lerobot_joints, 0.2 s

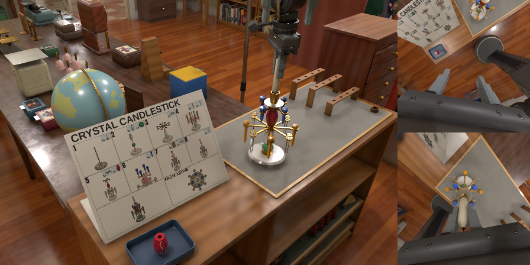R joints 114 -6 -115 78 -67 29 126, 545 13 325, 0 0 -100, 75 -66 0, 19. L joints 161 35 -129 113 -80 53 98, 400 303 570, 0 0 -100, -82 -58 0, 62. Torso joints 838. Camera 132 850 728, 54 -63 -56, -76 -65 -1
{"right_j1.pos": 114.1, "right_j2.pos": -6.2, "right_j3.pos": -115.2, "right_j4.pos": 77.9, "right_j5.pos": -67.3, "right_j6.pos": 29.1, "right_j7.pos": 125.8, "right_grip.pos": 17, "left_j1.pos": 160.9, "left_j2.pos": 34.6, "left_j3.pos": -128.7, "left_j4.pos": 112.9, "left_j5.pos": -79.8, "left_j6.pos": 53.3, "left_j7.pos": 98.2, "left_grip.pos": 57, "t1.pos": 837.9}

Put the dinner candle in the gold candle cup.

{"right_j1.pos": 113.5, "right_j2.pos": -6.2, "right_j3.pos": -115.2, "right_j4.pos": 78.2, "right_j5.pos": -67.1, "right_j6.pos": 28.3, "right_j7.pos": 126.1, "right_grip.pos": 13, "left_j1.pos": 160.9, "left_j2.pos": 34.7, "left_j3.pos": -128.7, "left_j4.pos": 112.9, "left_j5.pos": -79.8, "left_j6.pos": 53.3, "left_j7.pos": 98.1, "left_grip.pos": 57, "t1.pos": 837.9}
